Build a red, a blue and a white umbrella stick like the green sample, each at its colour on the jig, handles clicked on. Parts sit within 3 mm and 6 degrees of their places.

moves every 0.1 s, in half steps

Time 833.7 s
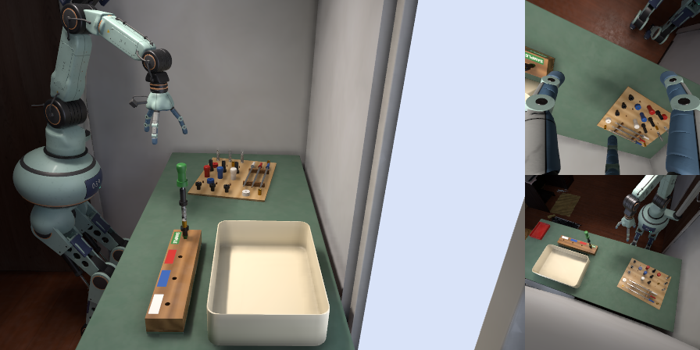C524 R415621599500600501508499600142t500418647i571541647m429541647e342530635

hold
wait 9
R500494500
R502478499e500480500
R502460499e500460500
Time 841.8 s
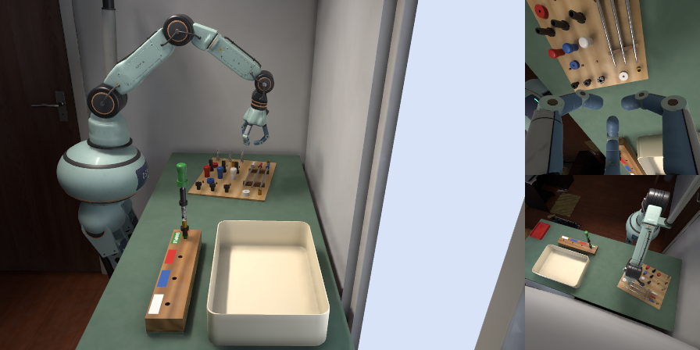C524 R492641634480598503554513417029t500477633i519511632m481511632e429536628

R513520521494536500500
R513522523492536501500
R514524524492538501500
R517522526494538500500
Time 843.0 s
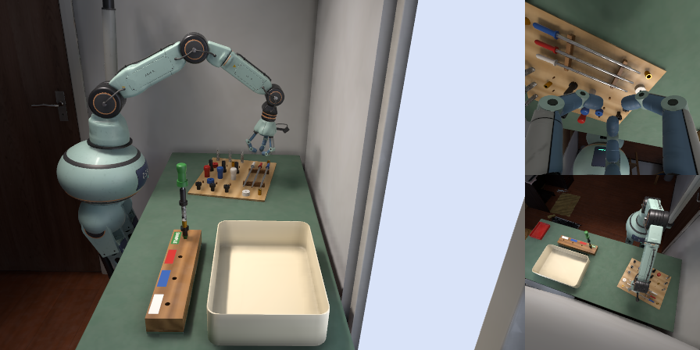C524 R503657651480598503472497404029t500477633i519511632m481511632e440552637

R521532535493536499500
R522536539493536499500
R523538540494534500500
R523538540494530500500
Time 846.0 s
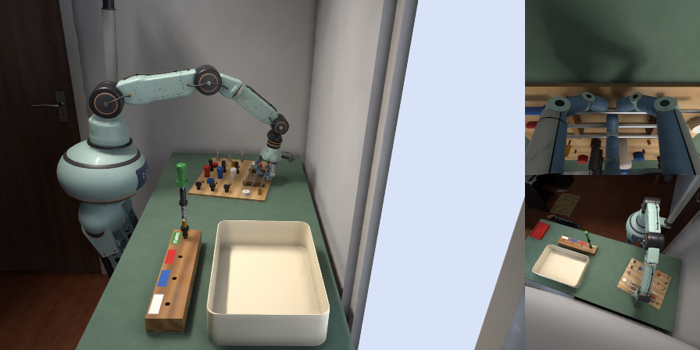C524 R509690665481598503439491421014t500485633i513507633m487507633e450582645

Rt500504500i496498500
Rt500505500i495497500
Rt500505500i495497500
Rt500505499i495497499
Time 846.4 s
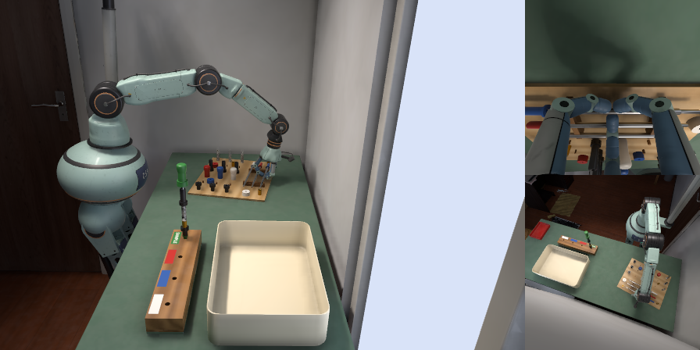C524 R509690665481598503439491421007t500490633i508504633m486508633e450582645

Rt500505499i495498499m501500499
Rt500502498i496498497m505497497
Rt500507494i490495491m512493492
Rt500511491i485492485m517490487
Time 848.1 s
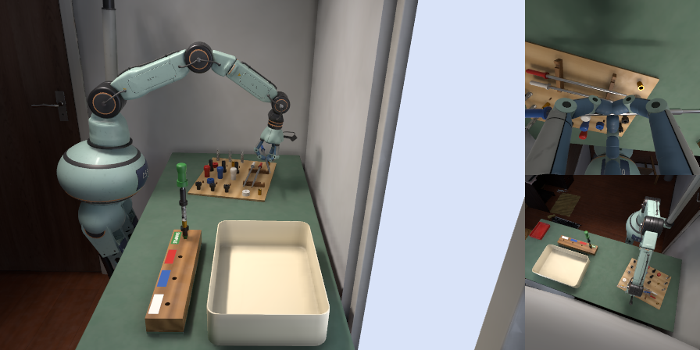C524 R510661643484599504464498407003t500493632i505502632m487508632e445560635

R497454406504470488500
R495462403503472481500
R494466399503472480500
R494468399502472478500
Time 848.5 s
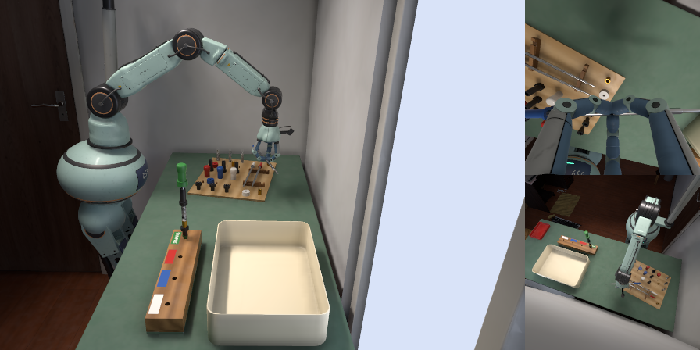C524 R510653622498600505486504401003t500493632i505502632m488508632e438547624

R494470399502472478500
R494470399499474477500
R494470399497474477500
R493468402497474477500
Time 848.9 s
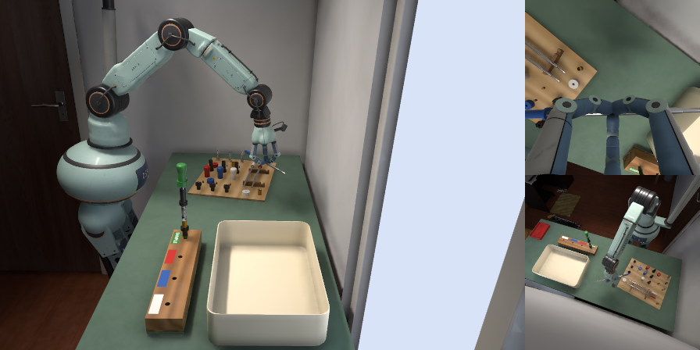C524 R509647599515599506507505400003t500493632i505502632m488508632e430538613

R492470400495474478500
R491472398495474476500
R489474399495474476500
R487476399492476475500
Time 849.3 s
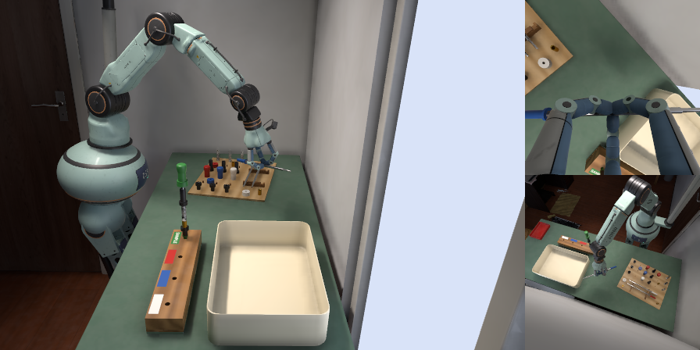C524 R507640576531595507527498404003t500493632i505502632m488508632e422533603

R485476398490476476500
R483478399490476474500
R480482396490478474500
R476484398490480474500
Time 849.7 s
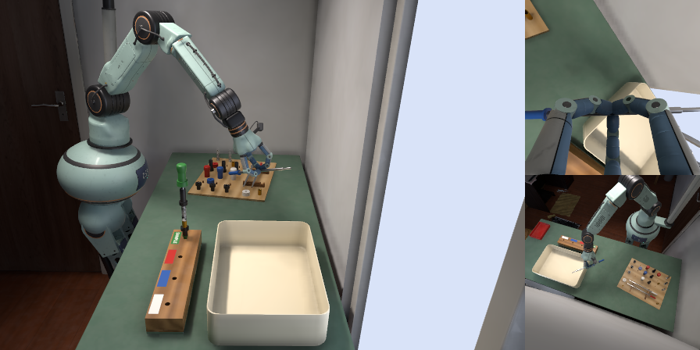C524 R504635554548587507541484410002t500493632i505502632m488508632e416532593

R476486398487480473500
R473488401486480471500
R470490400484482472500
R468492401484484472500
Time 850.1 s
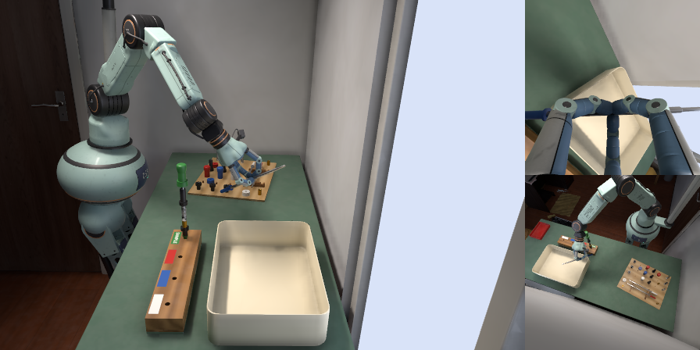C524 R499632531565576506547466419002t500493632i505502632m488508632e410534581

R466494399484484472500
R462496401484486470500
R459498404483486468500m517489486
R453502409483488468500
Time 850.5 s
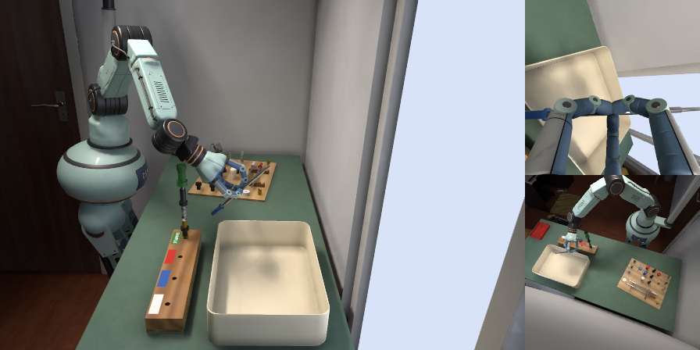C524 R491631510580560506546446429002t500493632i505502632m488508632e405541567

R447506416483490468500
R441510423485492467500
R436512427485494467500
R429516436484496466500
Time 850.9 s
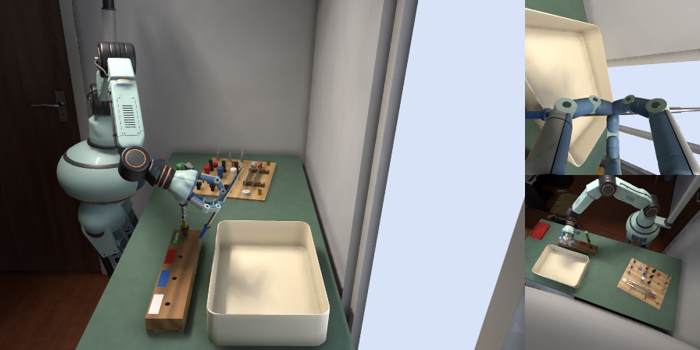C524 R479632494590542505536430438002t500493632i505502632m488508632e397552554

R423518443486498465500
R416522448488498464500
R416526456488498466500
R417526465489500468500
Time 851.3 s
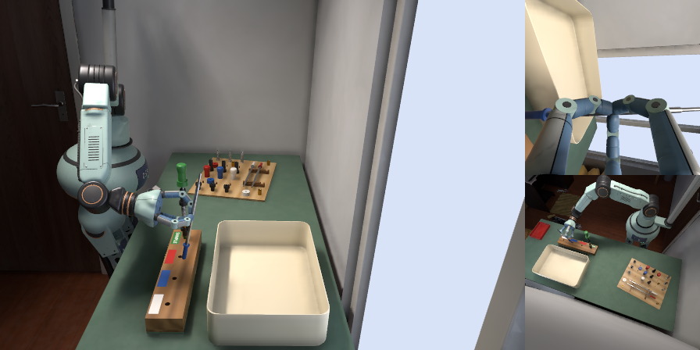C524 R462636483598518503517417446002t500493632i505502632m488508632e386566542

R425524474491500471500
R441520483494500479500
R459514489498500486500
R481506495499500492500
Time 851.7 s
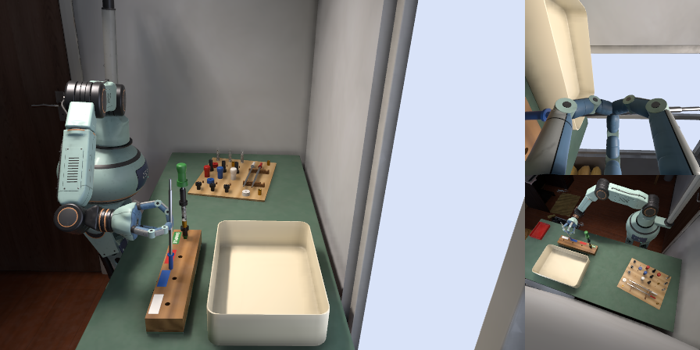C524 R448640478600501503502413450002t500493632i505502632m488508632e378577537

hold
R500500500
hold
R500502500
R503506501502500499500
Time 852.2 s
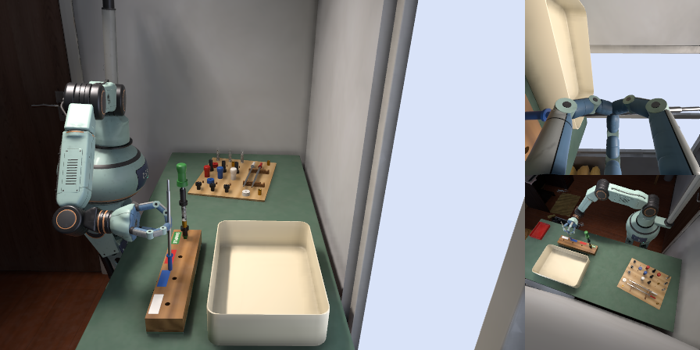C524 R448640478600500503502413451002t500493632i505502632m488508632e377578536

R503508501
R503510501502500499500
R502512499504500499500
R502512499
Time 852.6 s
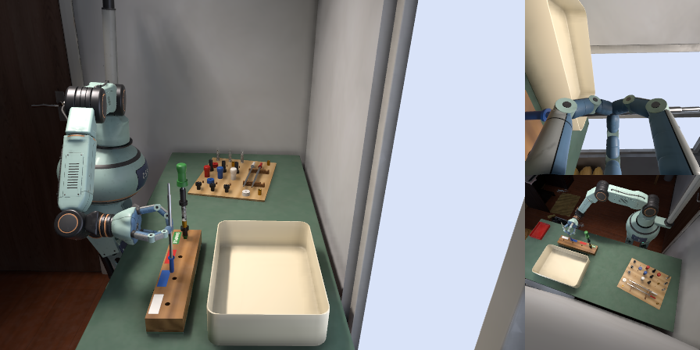C524 R448643478600499503501414449002t500493632i505502632m488508632e378580536

R502510499501500497500
R503510501
R503512501502500499500
R502512499
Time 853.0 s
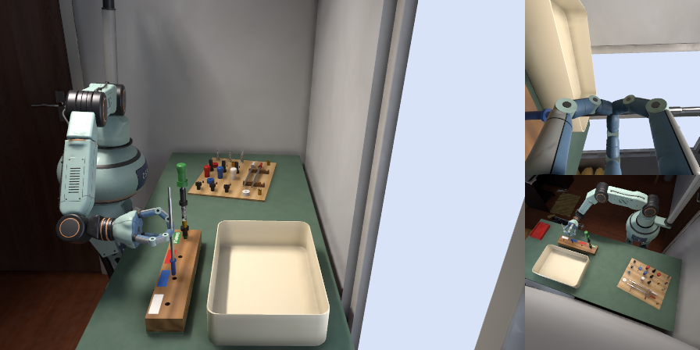C524 R449645478600498503500415448002t500493632i505502632m488508632e378583535

R500512500502500499500
R500512500
R500512500
R500512500
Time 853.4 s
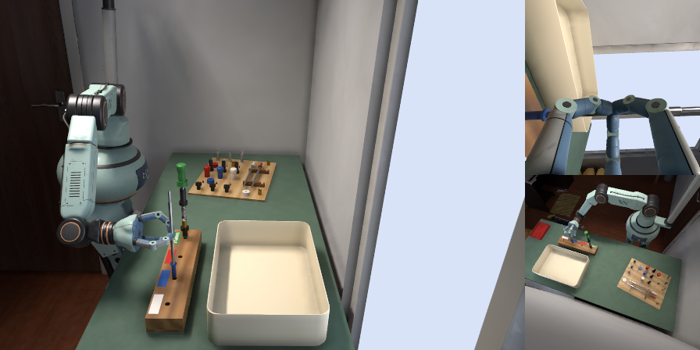C524 R449648478600498503500415447002t500493632i505502632m488508632e378586535

R500510500
R500510500
R500512500
R500512500
